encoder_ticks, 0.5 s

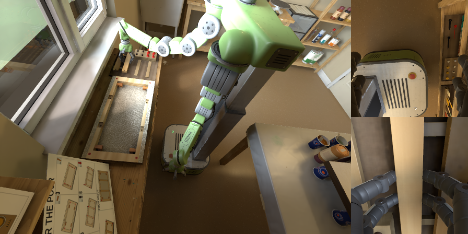R joints 21 30 22 47 137 124 115, 592 -397 817, 0 1 -100, 100 2 0, 29, tips 18 -23 146, 18 23 146, -18 23 146, -18 -22 146. L joints 66 -30 9 92 156 84 -97, 148 348 572, 0 0 -100, 99 -11 0, 126, tips 18 74 147, 18 -74 147, -18 -74 147, -18 74 147. Torso joints 687. Base. Camera 276 654 1636, -9 -57 -82, -99 -5 14
2291,2392,2303,2582,3611,3453,3352,29,18,-23,146,18,23,146,-18,23,146,-18,-22,146,2800,1707,2147,3096,3821,3002,947,126,18,74,147,18,-74,147,-18,-74,147,-18,74,147,687,0,0,2048

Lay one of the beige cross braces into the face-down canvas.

2190,2228,2496,2667,3468,3662,3162,14,18,-6,140,18,-2,136,-18,-1,137,-18,3,137,2799,1707,2146,3096,3821,3002,948,126,18,74,147,18,-74,147,-18,-74,147,-18,74,147,687,0,0,2048
